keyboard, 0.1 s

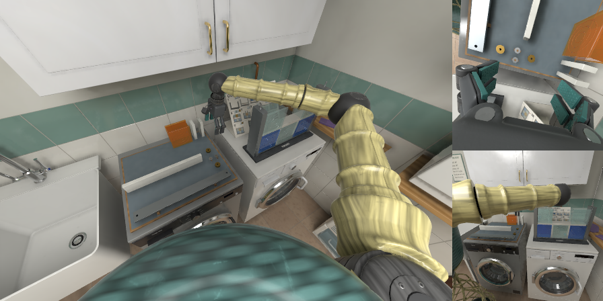R -65 509 631, -15 99 4, -49 -11 87, 105. Base. Head -8 48. Camera 1593, 0 75 67, 100 0 0

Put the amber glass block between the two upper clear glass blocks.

> a20 f11 w7 l1
